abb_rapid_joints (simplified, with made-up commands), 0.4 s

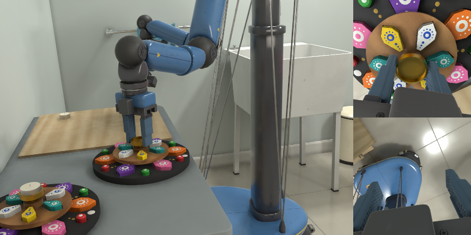R joints 20 -7 120 0 -114 -10, 362 -318 879, 0 0 -100, -17 -99 0, 94. L joints 54 18 87 0 -106 -1, 355 589 868, 0 0 -100, 79 -61 0, 44. Torso joints 710. Base. Camera 267 1516 1207, -1 -95 -30, -100 3 -6
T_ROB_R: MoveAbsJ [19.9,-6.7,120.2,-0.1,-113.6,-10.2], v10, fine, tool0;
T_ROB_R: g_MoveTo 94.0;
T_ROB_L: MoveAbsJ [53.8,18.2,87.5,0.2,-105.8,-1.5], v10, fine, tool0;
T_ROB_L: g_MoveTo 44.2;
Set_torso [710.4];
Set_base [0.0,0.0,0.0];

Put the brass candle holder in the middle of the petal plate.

T_ROB_L: g_MoveTo 59.2;
Set_base [-0.1,0.1,0.0];
